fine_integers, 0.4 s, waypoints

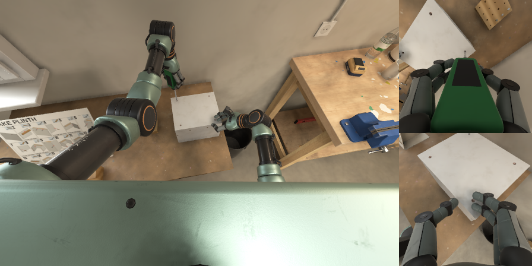R 510 -79 184, 37 63 -69, 87 -49 2, 25, tips 0 -22 146, 12 21 146, -12 19 146. L 645 127 307, 1 1 -100, 56 83 1, 35, tips 0 26 145, 12 -26 146, -12 -26 146. Base. Camera 112 0 897, 42 0 -91, 1 -100 0
51013,-7852,18403,-22214,-13120,-9676,2455,0,-2198,14565,1152,2073,14650,-1152,1860,14562,64517,12735,30708,9175,29992,185,3487,0,2601,14486,1152,-2611,14611,-1151,-2581,14612,0,0,0

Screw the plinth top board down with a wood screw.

50706,-7761,17381,-22222,-13025,-9398,3112,0,-2223,14571,1152,2109,14660,-1152,3012,15011,64510,12726,29922,9195,30059,188,2000,0,-1562,12233,1152,974,13013,-1151,1000,12881,14,8,3
